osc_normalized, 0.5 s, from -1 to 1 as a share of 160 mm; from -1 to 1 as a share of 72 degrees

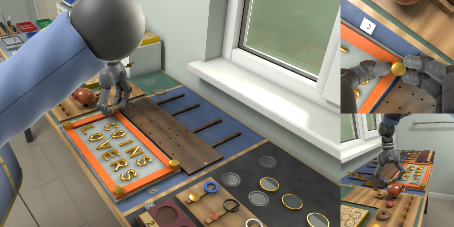R 474 273 16, -1 0 -100, 46 89 -1, 20, tips 0 -23 158, 15 19 160, -15 19 160. Base. Camera 596 -680 623, 6 83 -55, 100 -6 2

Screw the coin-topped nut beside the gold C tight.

[0.005, 0.002, 0.008, 0.006, 0.000, 0.707, 0.69, 0.000, 0.009, 0.000, 0.000, 0.009, 0.000, 0.000, 0.010, 0.000, 0.000, 0.000, 0.000]
